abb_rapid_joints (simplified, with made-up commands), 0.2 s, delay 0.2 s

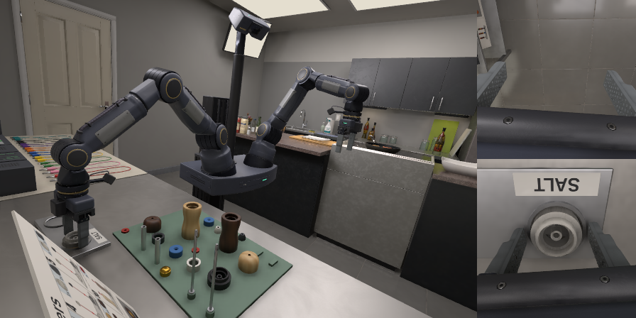R joints 67 39 -18 70 9 53 -5, 173 -726 895, 0 -1 -100, 98 21 -1, 69. L joints -14 24 1 84 -20 78 20, 483 167 1139, 0 0 -100, 0 100 0, 110. Torso joints 573. Base. Camera 837 -842 1291, -67 70 -25, 70 70 11
T_ROB_R: MoveAbsJ [66.7,38.7,-18.1,69.8,9.0,52.6,-5.1], v10, fine, tool0;
T_ROB_R: g_MoveTo 69.2;
T_ROB_L: MoveAbsJ [-14.3,24.3,1.0,83.5,-20.1,78.4,20.4], v10, fine, tool0;
T_ROB_L: g_MoveTo 110.0;
Set_torso [573.3];
Set_base [0.0,0.0,0.0];

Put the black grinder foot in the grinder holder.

T_ROB_R: MoveAbsJ [65.6,35.6,-18.8,69.9,8.3,55.6,-4.6], v80, fine, tool0;
Set_base [0.0,-0.1,0.0];
